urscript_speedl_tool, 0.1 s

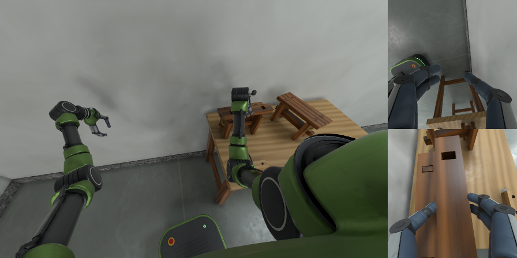R 328 582 619, 56 82 11, 20 -1 -98, 53, tips 0 -34 145, 12 36 146, -12 36 147. L -524 638 509, 16 99 2, 14 -4 99, 44, tips 0 31 146, 12 -29 147, -12 -31 147. Base. Camera 1578, 0 78 63, 100 0 0

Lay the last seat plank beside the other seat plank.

speedl(in_tool([-0.009, 0.008, 0.009, 0.00, 0.00, 0.00]), a=5) # right
rq_move(179) # right
set_thumb([0.000, 0.000, 0.000]) # right
set_index([0.000, 0.000, 0.000]) # right
set_middle([0.000, 0.000, 0.000]) # right
speedl(in_tool([0.000, 0.000, 0.000, 0.00, 0.00, 0.00]), a=5) # left
rq_move(166) # left
set_thumb([0.000, 0.000, 0.000]) # left
set_index([0.000, 0.000, 0.000]) # left
set_middle([0.000, 0.000, 0.000]) # left
set_base([0.000, 0.000, 0.00])
